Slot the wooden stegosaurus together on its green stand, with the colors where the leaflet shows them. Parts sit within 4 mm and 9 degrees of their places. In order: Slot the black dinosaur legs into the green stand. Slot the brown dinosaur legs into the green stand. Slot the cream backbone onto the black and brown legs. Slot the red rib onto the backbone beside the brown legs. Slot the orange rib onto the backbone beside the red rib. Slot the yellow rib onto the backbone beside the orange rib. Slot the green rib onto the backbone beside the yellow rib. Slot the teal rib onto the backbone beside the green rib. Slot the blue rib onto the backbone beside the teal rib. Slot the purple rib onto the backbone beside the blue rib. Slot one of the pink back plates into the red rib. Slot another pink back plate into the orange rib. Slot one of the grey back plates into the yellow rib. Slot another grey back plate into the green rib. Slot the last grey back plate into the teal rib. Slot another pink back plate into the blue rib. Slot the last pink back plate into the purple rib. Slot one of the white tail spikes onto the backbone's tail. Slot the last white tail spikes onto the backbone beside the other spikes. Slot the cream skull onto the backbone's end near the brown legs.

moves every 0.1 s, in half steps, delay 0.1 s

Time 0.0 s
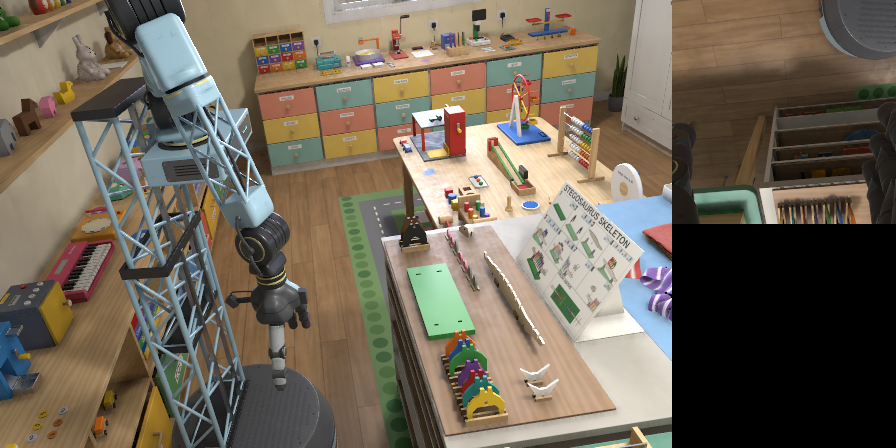C529 R447701482500600500506500600152t500408676i530590678m500590678r470590678e414523505

hold
Ri500503499r500503499
Ri500513494r500513494
Ri500520490r500520490
Ri500527483r500527483
Ri500521485r500521485
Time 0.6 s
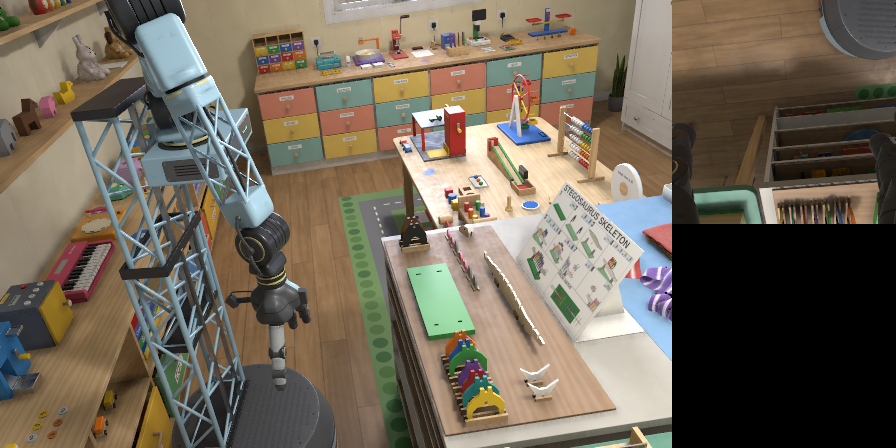C529 R447701482500600500506500600152t500407676i530611668m500590678r470611668e414523505

Ri500513490r500513490
Ri500507494r500507494
hold
hold
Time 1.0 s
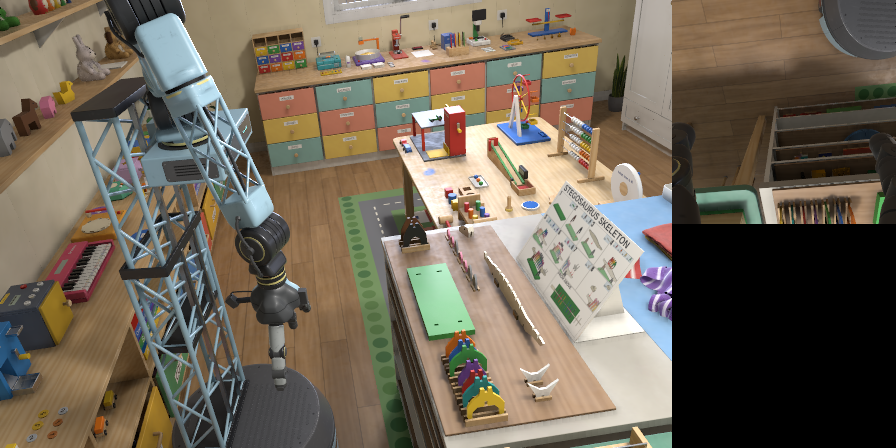C529 R447701482500600500506500600152t500407676i530624657m500590678r470624657e414523505

R515496509500496500500t500504500m500497500
R538490521500490500500t500507500m500493500
R567482537500482500500t500510500m500490500
R588478548500478500500t500510499m500490499
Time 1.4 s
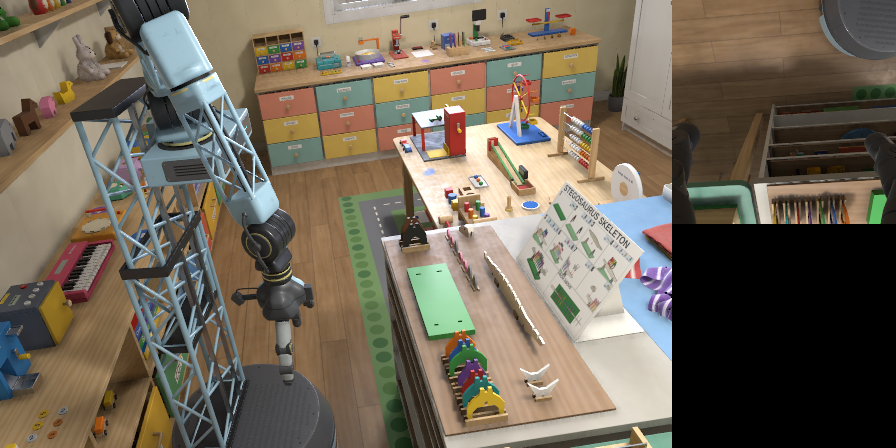C529 R454700486500600500500500600144t500415676i530625657m500582679r470625657e417522507

R598474554500474500500t500509499m500490499
R601474557500474500500t500508500m500490500
R599474560500474500500t500507500m500490500
R597476564500474500500t500506500m500490500
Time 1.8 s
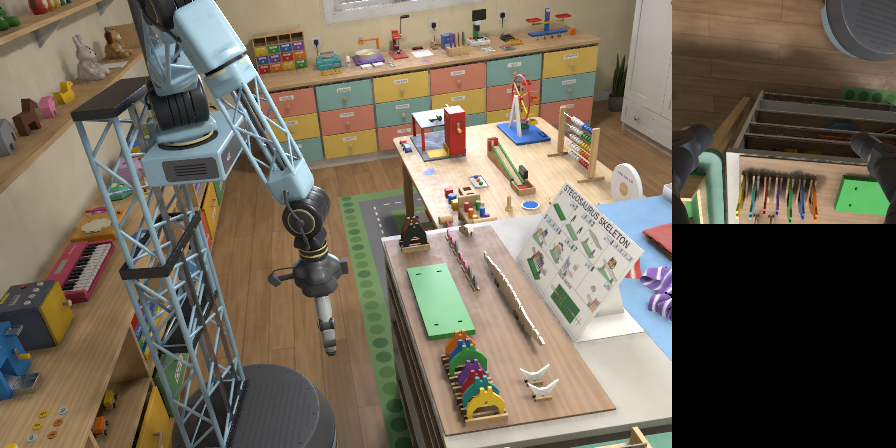C529 R474695497500600500482500598121t500425676i530625657m500569678r470625657e428520514

R595476567500474500500t500507500m500489500
R592476570500474500500t500507500m500495500
R588478573500474500500t500508500m500496500
R585478578500474500500t500509500
